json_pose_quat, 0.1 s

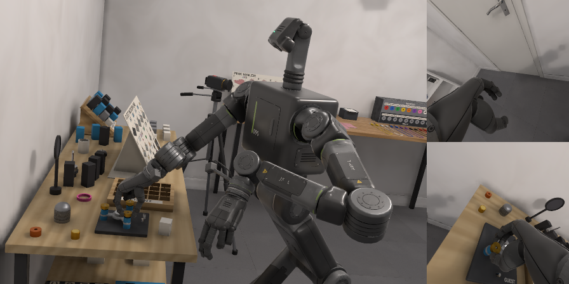R 481 -36 66, 1 0 -100, 88 -48 0, 19, tips 15 29 124, 24 63 125, 5 63 125, -10 43 56, -22 42 51. L 358 322 133, 0 0 -100, -81 -59 0, 45, tips 15 -17 124, 24 -77 126, 7 -76 126, -10 -40 66, -22 -39 60. Base. Camera 832 1214 690, -42 -87 -27, -91 40 14
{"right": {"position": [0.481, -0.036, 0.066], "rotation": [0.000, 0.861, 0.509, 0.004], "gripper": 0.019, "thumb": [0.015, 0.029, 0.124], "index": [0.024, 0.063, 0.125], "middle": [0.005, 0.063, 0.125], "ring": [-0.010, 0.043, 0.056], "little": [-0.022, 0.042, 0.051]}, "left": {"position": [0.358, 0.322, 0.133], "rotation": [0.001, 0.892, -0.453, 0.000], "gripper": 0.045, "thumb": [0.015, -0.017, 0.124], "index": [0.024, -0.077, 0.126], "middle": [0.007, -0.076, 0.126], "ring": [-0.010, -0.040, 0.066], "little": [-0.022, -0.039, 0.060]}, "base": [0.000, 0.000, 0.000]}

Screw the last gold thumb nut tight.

{"right": {"position": [0.482, -0.035, 0.067], "rotation": [0.003, 0.823, 0.567, 0.000], "gripper": 0.018, "thumb": [0.015, 0.028, 0.124], "index": [0.024, 0.064, 0.125], "middle": [0.005, 0.064, 0.125], "ring": [-0.010, 0.044, 0.056], "little": [-0.021, 0.042, 0.051]}, "left": {"position": [0.358, 0.323, 0.133], "index": [0.024, -0.076, 0.125], "middle": [0.007, -0.076, 0.125], "ring": [-0.010, -0.041, 0.066], "little": [-0.021, -0.039, 0.060]}}
